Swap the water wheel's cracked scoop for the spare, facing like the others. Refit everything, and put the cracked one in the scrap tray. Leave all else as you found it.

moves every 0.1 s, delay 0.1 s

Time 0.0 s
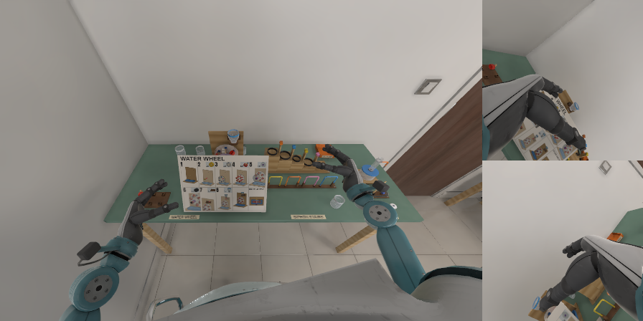C546 R572597346422493563562509578096t515488623i521606624m504606625e591607225 L451599310576491564561478424096t515512623i521394624m504394625e431609189 E488547

hold
B503502498
B512507492
B524514485
B534520478
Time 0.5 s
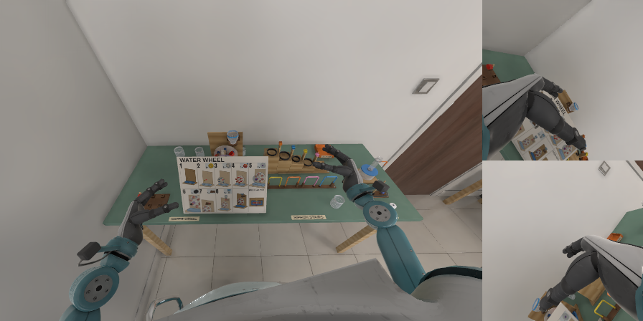C546 R572597346422493563562509578096t515488623i521606624m504606625e591607226 L451599310576491564561478424096t515512623i521394624m504394625e431609188 E488547

B542525473
B548528469
B552530467
B552530467
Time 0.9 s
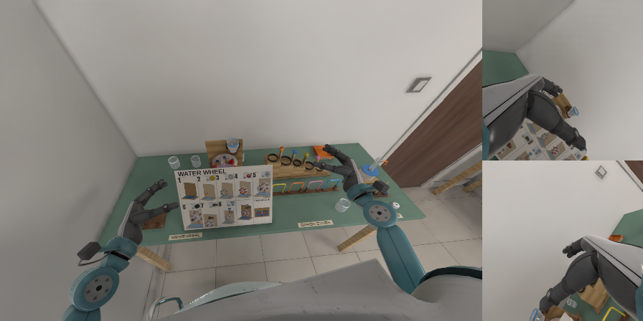C546 R572597346422493563562509578096t515488623i521606624m504606625e593607225 L451599310576491564561478424096t515512623i521394624m504394625e434609186 E488547

B548528469
B542524472
B534520477
B525514484
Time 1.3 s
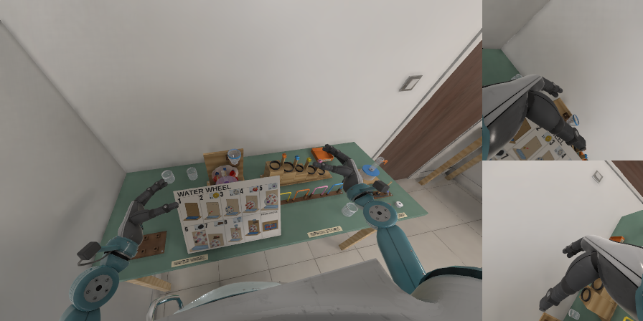C546 R572597346422493563562509578096t515488623i521606624m504606625e593607224 L451599310576491564561478424096t515512623i521394624m504394625e433609186 E488547

B514508491
hold
hold
hold
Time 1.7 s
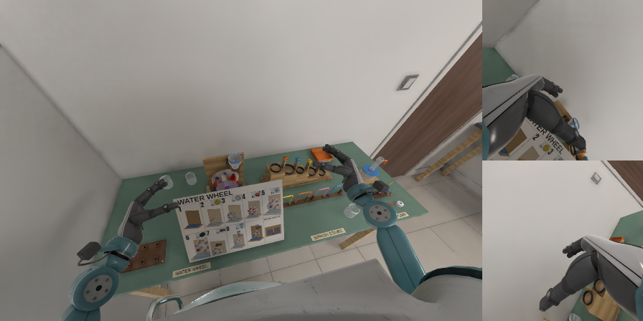C546 R572597346422493563562509578096t515488623i521606624m504606625e591607225 L451599310576491564561478424096t515512623i521394624m504394625e431609189 E488547

hold
hold
hold
hold
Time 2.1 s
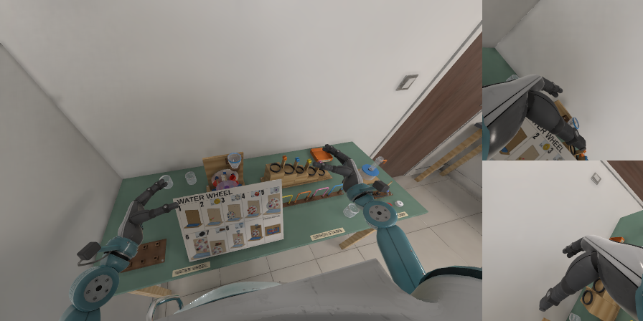C546 R572597346422493563562509578096t515488623i521606624m504606625e591607225 L451599310576491564561478424096t515512623i521394624m504394625e431609189 E488547

L502501502499502503500t500498501i500502501m500502500
L504502505497504506500t500493501i500507501m500508500
L506504507495506509500t500489501i500511501m500512500
L508504508494508511500t500487500i500513500m500512500
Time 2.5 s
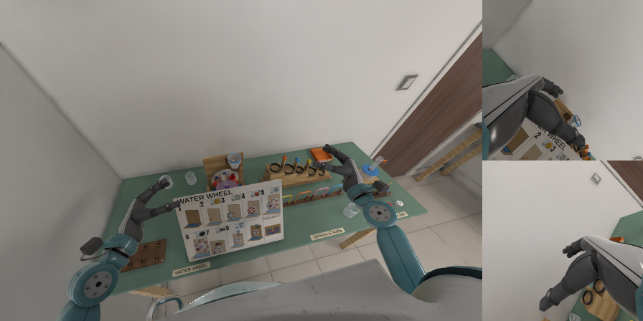C546 R572597346422493563562509578096t515488623i521606624m504606625e591607225 L452600311579497561559479422092t515507624i521400626m504399625e431609191 E488547

L509505509494509513500t500488500i500511500m500512500
L509505510493509514500t500488500i500511500m500512500
L509506511493510514500t500486500i500512500m500512500
L510506511493510514500t500498500i500500499m500500499
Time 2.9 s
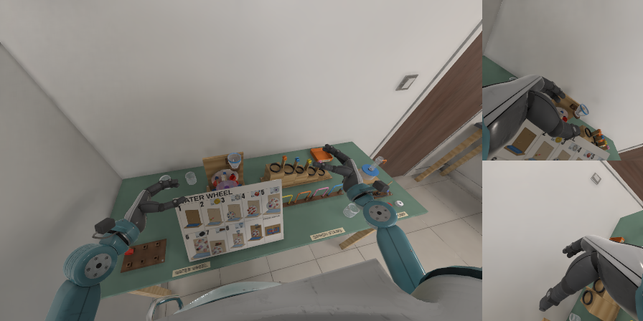C546 R572597346422493563562509578096t515488623i521606624m504606625e591607225 L456603315585519549552482417061t515491624i521416626m504415625e426611199 E488547

L511506511493510514500t500487499i500506499m500503499
L512506511493510515500t500499500i500503500m500503500
L512507512493510515500t500497500i500505501
L513508512492510514500i500503500m500504500
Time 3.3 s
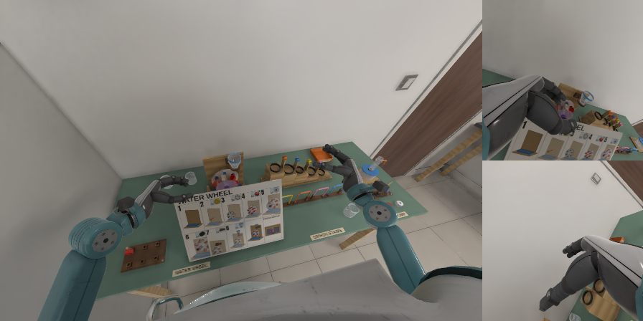C546 R572597346422493563562509578096t515488623i521606624m504606625e591607225 L461607319585542533543483411047t515483624i521422625m504420625e420612213 E488547

L516509513492510513500t501489498i500507499
L519510514492510513500t502472493i499517496m500508498
L521511515492510514500t500498500i500502500m500501500
L523512515493509514500t499511502i500493501
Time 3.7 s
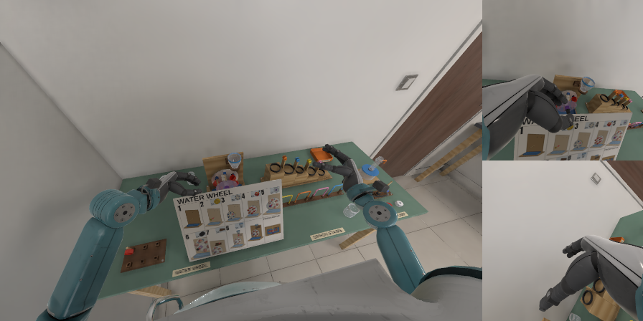C546 R572597346422493563562509578096t515488623i521606624m504606625e591607225 L468612324578561515533480408021t516466621i520434623m504426624e417610229 E488547

L523512514494508515500
L522512513494508516500m500499501
L521511512495507516500
L521510511495507516500e510486534
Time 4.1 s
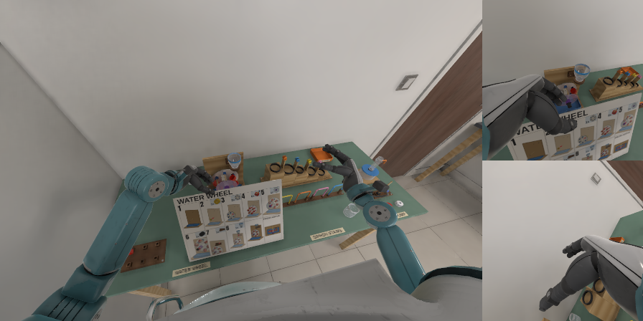C546 R572597346422493563562509578096t515488623i521606624m504606625e591607225 L477618330563578499526478406043t515482624i521424625m504423625e422607246 E488547

L520510510496506517500e507483535
L518510510496506517500e511483532
L516509508496505514500
L514507506497504512500
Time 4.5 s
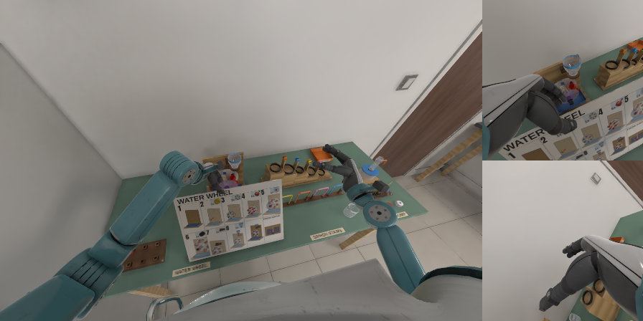C546 R572597346422493563562509578096t515488623i521606624m504606625e591607225 L485623334541590488523477405043t515482624i521424625m504423625e426600261 E488547

L510505504499503508500
L506503503500502505500
hold
hold
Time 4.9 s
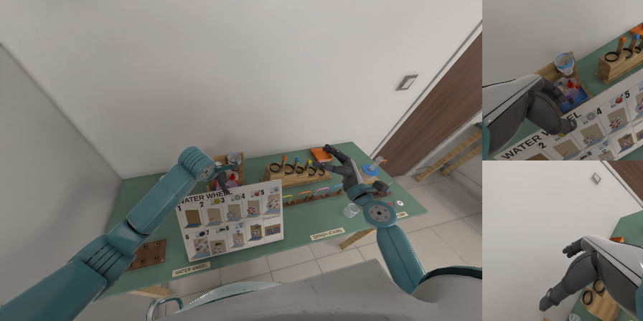C546 R572597346422493563562509578096t515488623i521606624m504606625e591607225 L488625335530594485522478405043t515482624i521424625m504423625e432597267 E488547

hold
L503506499500501500500t500494500i500504500m500505500
L505513498
L506515497i500504501m500505500
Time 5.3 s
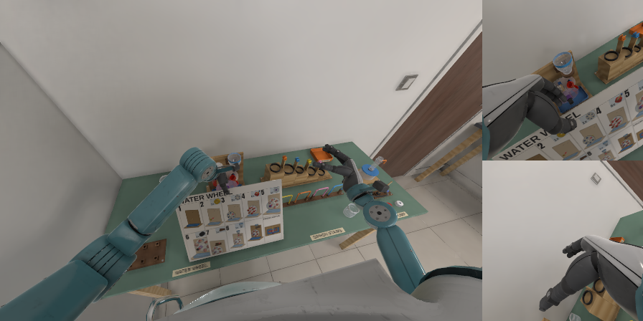C546 R572597346422493563562509578096t515488623i521606624m504606625e591607225 L489627335530594485521478405038t515479624i521426625m504426625e432597267 E488547

L506515497t500496500i500504501m500505500
L505514497500501500500t500496500i500504500m500505500
L504512497i500507500m500505500
L503507498t500496500i500506500m500505500
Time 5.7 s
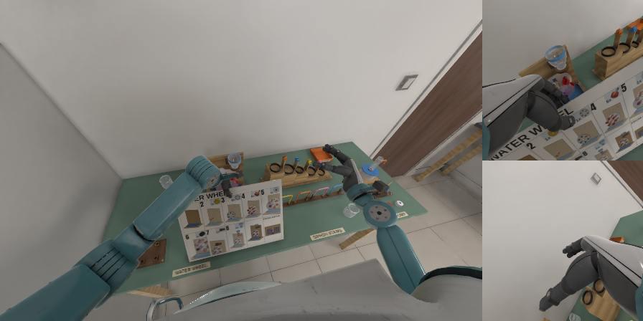C546 R572597346422493563562509578096t515488623i521606624m504606625e591607225 L491633334530594484520478405027t515474624i521431626m504432625e434599265 E488547

Lt500496500i500506500m500505500
L500500500t500496500i500507500m500505500
Lt500496500i500506500m500506500
Lt500496500i500507500m500506500
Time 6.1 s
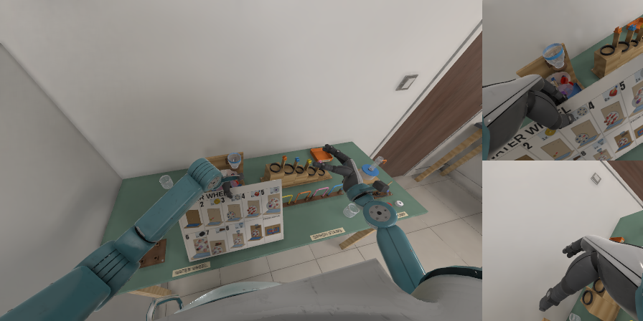C546 R572597346422493563562509578096t515488623i521606624m504606625e591607225 L492635333530594484520478405016t515470624i521439626m504438626e434600264 E488547

Lt500496500i500507500m500506500
Lt500496500i500507500m500506500
Lt500496500i500506499m500506499
Lt500495500
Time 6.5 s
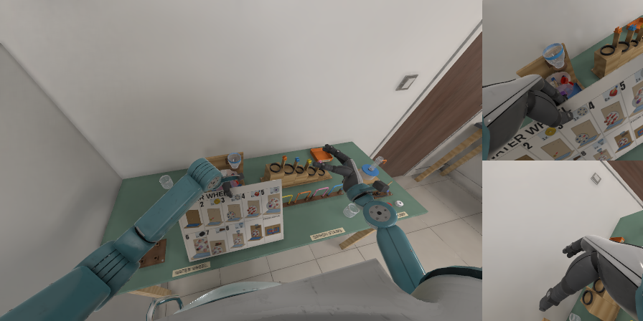C546 R572597346422493563562509578096t515488623i521606624m504606625e591607225 L492635334530594484520478405003t516465624i521447626m504446626e434600264 E488547

Lt500499500m500501500
Lt501487495i499511496m500503498
Lt502475488i498520491m500508495
Lt504467483i497526487m501511494
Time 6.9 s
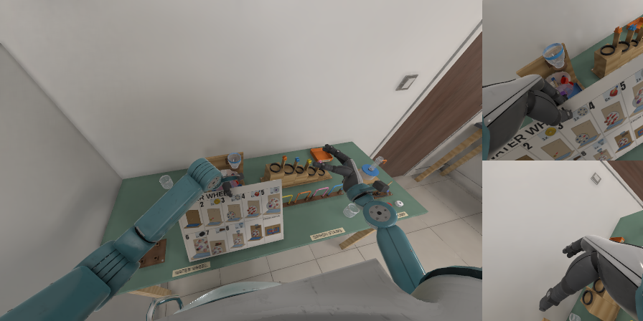C546 R572597346422493563562509578096t515488623i521606624m504606625e591607225 L492635333530594484520478405000t516462624i521449626m504449625e434600264 E488547

hold
hold
hold
Lt503467483
hold
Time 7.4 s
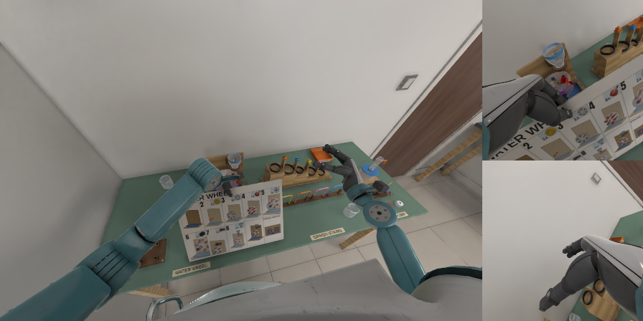C546 R572597346422493563562509578096t515488623i521606624m504606625e591607225 L492635333530594484520477405000t516462624i522450626m506450624e434600264 E488547

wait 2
L500499499
L501497495
L502494490
L503493487
L503492486
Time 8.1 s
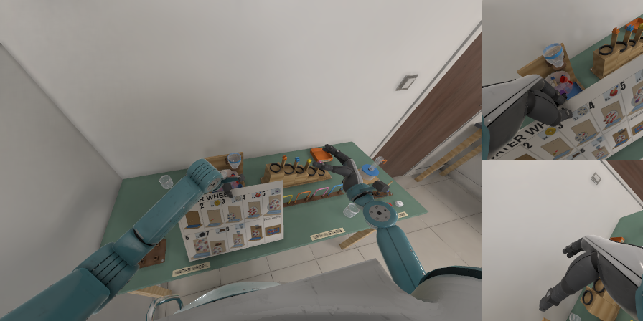C546 R572597346422493563562509578096t515488623i521606624m504606625e591607225 L493633330530594484520477405000t516462624i522450626m506450624e434600263 E488547

L503492487
L503492487
L503491486
L503491486
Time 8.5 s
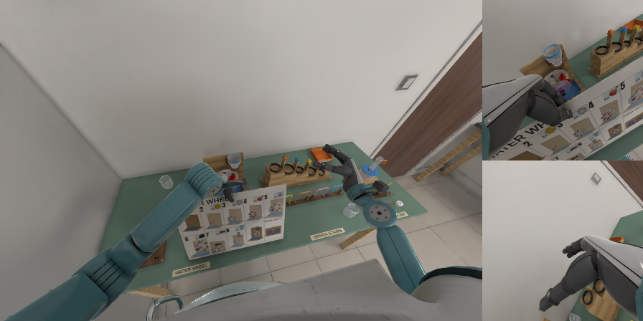C546 R572597346422493563562509578096t515488623i521606624m504606625e591607225 L494630325530594485520478405000t516462624i522450625m506450624e433602261 E488547

L502491487
L502492487t505467483i497523488e496500500
L502491486e492497503
L499489487499500499500e487493505
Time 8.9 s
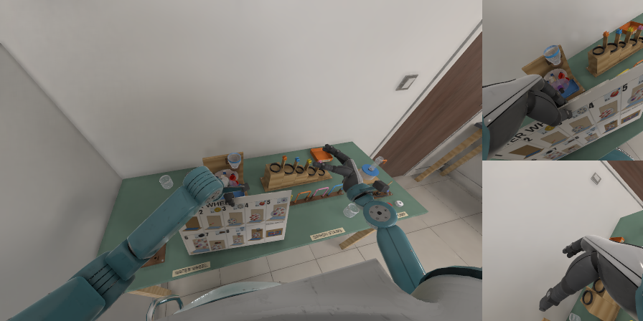C546 R572597346422493563562509578096t515488623i521606624m504606625e591607225 L495626319530594485520478404000t516462624i521451625m506450624e432603259 E488547

L487485490497501497500e475488507
L472482494495502496500e467486505
L459479499493503494500e464487499
L452477504492503493500
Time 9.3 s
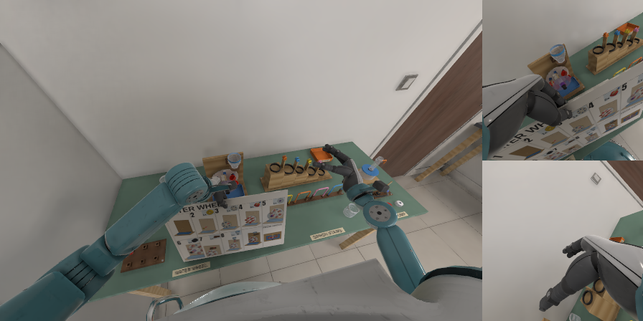C546 R572597346422493563562509578096t515488623i521606624m504606625e591607225 L487620314533592480517473405000t516462624i521451625m506450624e422599261 E488547

L448478507492504494500
L447481508493506495500
L447485508495508498500
L447488508497509501500
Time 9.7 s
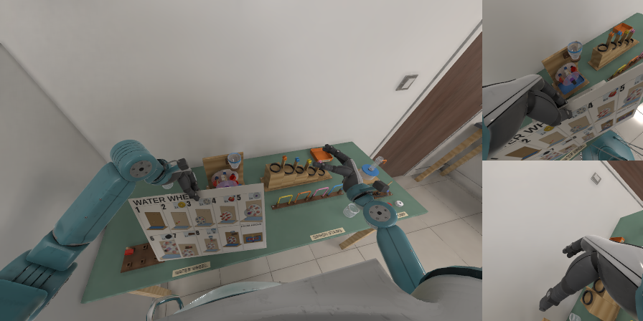C546 R572597346422493563562509578096t515488623i521606624m504606625e591607225 L465611317539586468508462408000t516462624i521451625m506450624e407593259 E488547

L448493507500512504500
L449497507502514507500
L450502508504513509500
L451506509505512509500t506466482i498522488m499510494
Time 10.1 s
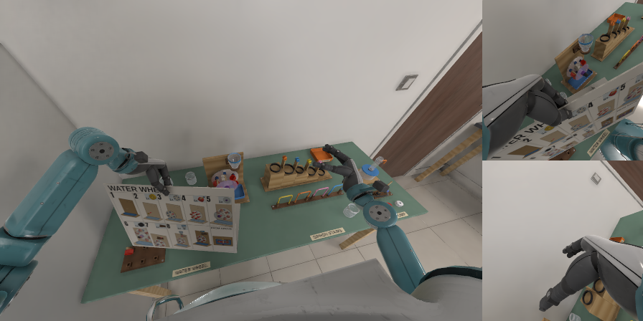C546 R572597346422493563562509578096t515488623i521606624m504606625e591607225 L442609320526589463493463407000t516462624i521451625m506450624e396585256 E488547

L451510511506506507500
L451513513506499505500
L453517515506492502500e494503486
L457519517505486498500
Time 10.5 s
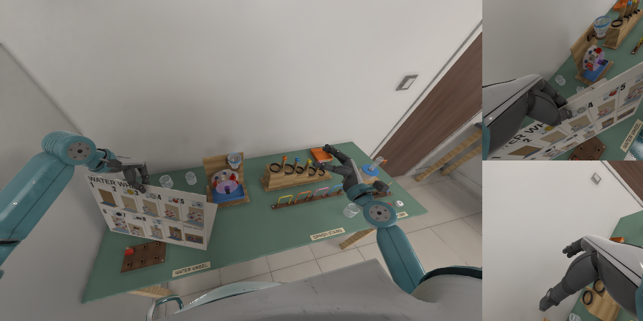C546 R572597346422493563562509578096t515488623i521606624m504606625e591607225 L420614325516594469491470405000t516462624i521451625m506450624e390581251 E488547

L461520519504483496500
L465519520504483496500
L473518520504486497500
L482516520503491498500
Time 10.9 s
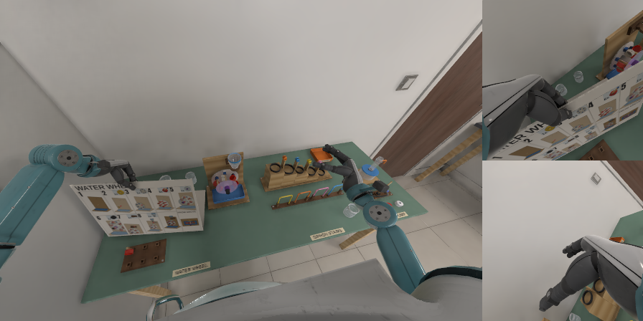C546 R572597346422493563562509578096t515488623i521606624m504606625e591607225 L404623334527594480512476404000t516462624i521451625m506450624e390583248 E488547

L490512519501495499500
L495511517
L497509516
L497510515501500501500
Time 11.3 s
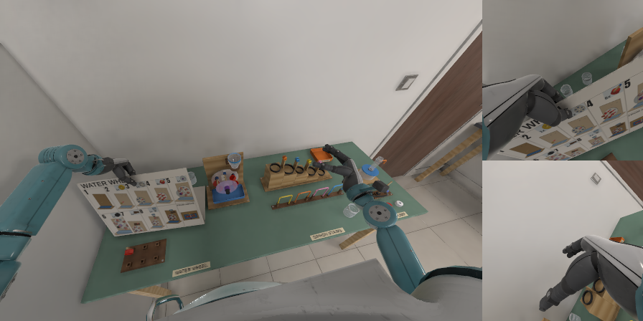C546 R572597346422493563562509578096t515488623i521606624m504606625e591607225 L400628342530594483518477404000t516462624i521451625m506449625e393583254 E488547

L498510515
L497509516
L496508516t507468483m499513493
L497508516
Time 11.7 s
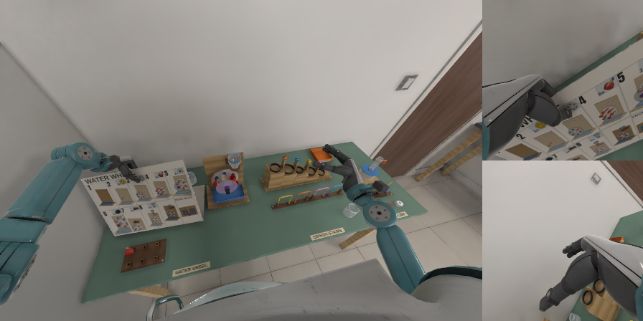C546 R572597346422493563562509578096t515488623i521606624m504606625e591607226 L398632348530594483518477404000t516461623i521450625m506449625e397582261 E488547

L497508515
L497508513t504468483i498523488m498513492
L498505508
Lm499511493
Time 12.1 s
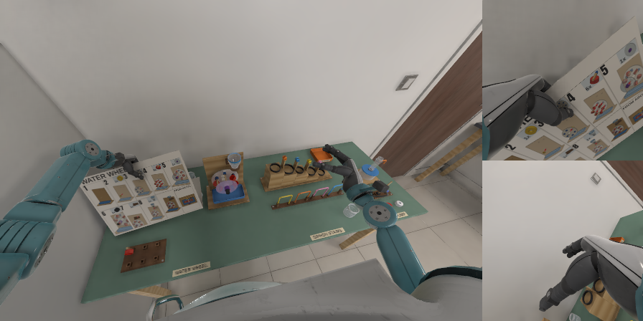C546 R572597346422493563562509578096t515488623i521606624m504606625e591607225 L397635354530594483517477404000t519461624i521450625m504450624e402578269 E488547

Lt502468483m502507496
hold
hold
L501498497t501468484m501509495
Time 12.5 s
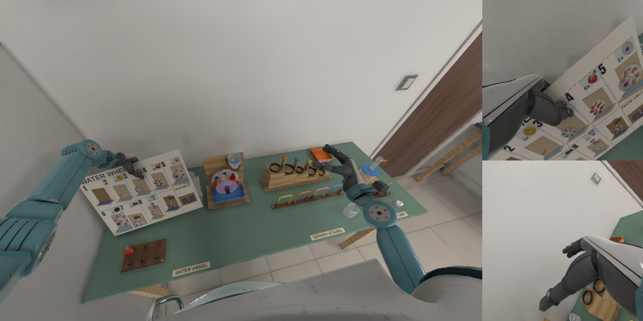C546 R572597346422493563562509578096t515488623i521606624m504606625e591607225 L397635354530594483518477404000t519461623i521450626m504450624e403578270 E488547

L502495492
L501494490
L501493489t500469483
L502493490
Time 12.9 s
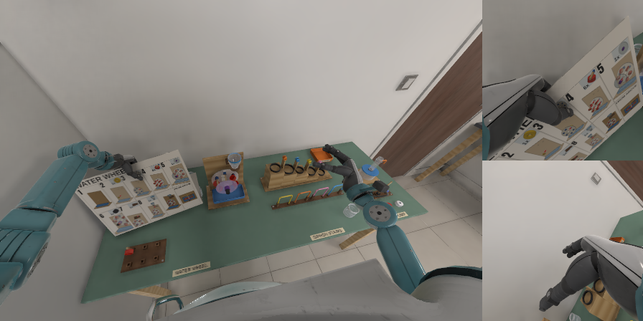C546 R572597346422493563562509578096t515488623i521606624m504606625e591607225 L398634351529594484518478404000t519461624i521449626m503451624e401580266 E488547

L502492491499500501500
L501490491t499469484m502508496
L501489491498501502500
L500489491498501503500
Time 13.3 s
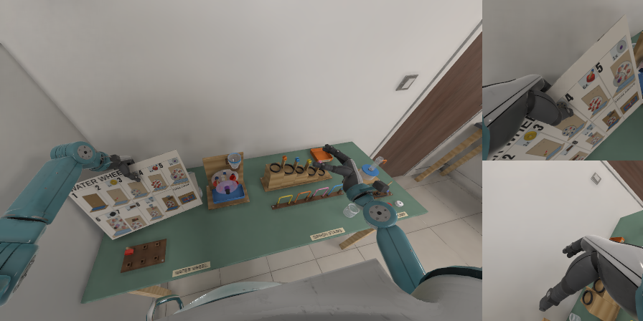C546 R572597346422493563562509578096t515488623i521606624m504606625e591607225 L398630347528595483518477404000t519461623i521449626m503451624e397582261 E488547

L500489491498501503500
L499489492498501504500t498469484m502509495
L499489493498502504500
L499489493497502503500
